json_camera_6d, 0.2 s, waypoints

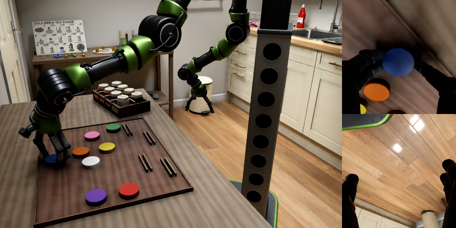R 162 -27 1718, 8 85 52, -93 -12 34, 126, tips 0 -75 146, 12 74 147, -12 74 147. L -346 128 887, 3 93 38, -87 -16 47, 42, tips 0 30 144, 12 -29 146, -12 -30 146. Base. Camera 1308, 0 -92 -39
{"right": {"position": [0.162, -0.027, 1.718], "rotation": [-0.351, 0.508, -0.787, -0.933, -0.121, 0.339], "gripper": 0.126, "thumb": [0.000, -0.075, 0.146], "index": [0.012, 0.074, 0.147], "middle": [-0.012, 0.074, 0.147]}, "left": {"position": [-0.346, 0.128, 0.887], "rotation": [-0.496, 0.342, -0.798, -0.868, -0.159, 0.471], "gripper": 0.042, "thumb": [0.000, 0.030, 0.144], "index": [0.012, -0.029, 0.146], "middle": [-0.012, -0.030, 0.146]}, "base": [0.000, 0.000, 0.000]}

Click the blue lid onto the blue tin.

{"right": {"position": [0.162, -0.027, 1.718], "rotation": [-0.351, 0.507, -0.787, -0.933, -0.121, 0.338], "gripper": 0.126, "thumb": [0.000, -0.075, 0.146], "index": [0.012, 0.074, 0.147], "middle": [-0.012, 0.074, 0.147]}, "left": {"position": [-0.346, 0.052, 0.887], "rotation": [-0.493, 0.340, -0.801, -0.869, -0.158, 0.468], "gripper": 0.027, "thumb": [0.000, 0.002, 0.134], "index": [0.012, -0.005, 0.138], "middle": [-0.012, -0.006, 0.139]}, "base": [0.000, 0.000, -0.001]}
